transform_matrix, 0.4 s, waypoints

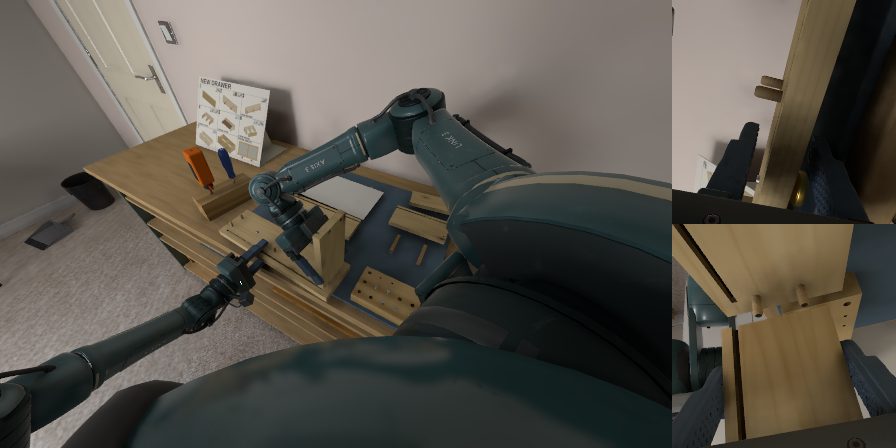R 321 -228 121, -68 -20 -70, 29 -96 0, 85. L 516 -151 43, 30 -95 1, -1 -1 -100, 40. Base. Head -40 46. Camera 91 -52 547, 53 -45 -72, -64 -77 0
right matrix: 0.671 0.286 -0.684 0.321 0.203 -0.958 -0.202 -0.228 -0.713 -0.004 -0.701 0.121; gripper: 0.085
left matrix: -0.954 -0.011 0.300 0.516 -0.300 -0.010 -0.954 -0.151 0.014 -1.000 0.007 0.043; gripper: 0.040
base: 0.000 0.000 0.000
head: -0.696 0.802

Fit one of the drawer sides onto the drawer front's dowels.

right matrix: 0.671 0.285 -0.684 0.322 0.204 -0.958 -0.199 -0.228 -0.713 -0.006 -0.702 0.121; gripper: 0.075
left matrix: -0.954 -0.010 0.300 0.517 -0.300 -0.010 -0.954 -0.150 0.013 -1.000 0.006 0.043; gripper: 0.000
